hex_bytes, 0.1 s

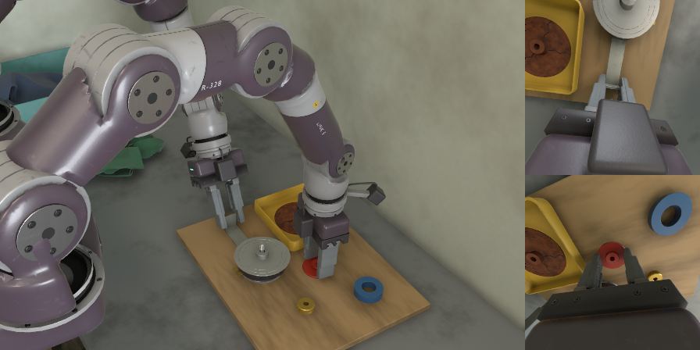R 104 757 791, 0 100 0, 39 1 -92, 40. L -53 751 894, 22 88 -41, -87 -1 -49, 26. Base. Camera 786, 1 59 81, 100 -1 0

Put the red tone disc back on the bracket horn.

800800800800800800FF2800800800800800800FF2800800800
